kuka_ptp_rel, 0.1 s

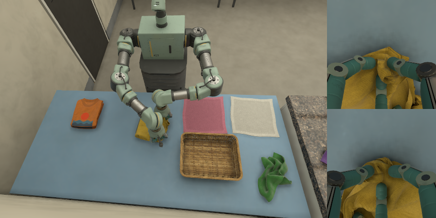R joints 94 2 -108 55 -104 93 -58, 601 -1 833, -1 0 -100, -14 -99 0, 26, tips 0 -21 146, 18 10 146, -18 10 146. L joints 90 16 -96 99 -122 100 139, 471 19 833, 0 -1 -100, 4 100 -1, 21, tips 0 18 146, 16 -10 146, -16 -10 146. Torso joints 282. Base. Camera 968 128 1835, -49 -10 -87, -8 99 -7

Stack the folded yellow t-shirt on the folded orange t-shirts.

R: PTP_REL {A1 0.36, A2 -1.09, A3 -0.83, A4 -0.66, A5 -0.49, A6 0.73, A7 0.13}
R: GRIP(27.1)
R: SET_thumb({thumb_x 0.0, thumb_y -1.0, thumb_z 0.0})
R: SET_index({index_x 2.2, index_y 1.2, index_z 0.4})
L: PTP_REL {A1 -0.60, A2 1.27, A3 0.94, A4 0.97, A5 0.05, A6 -0.98, A7 0.15}
L: GRIP(23.8)
L: SET_thumb({thumb_x 0.0, thumb_y 2.6, thumb_z 0.5})
L: SET_index({index_x 1.9, index_y -0.9, index_z 0.4})
L: SET_middle({middle_x -1.6, middle_y -1.0, middle_z 0.5})
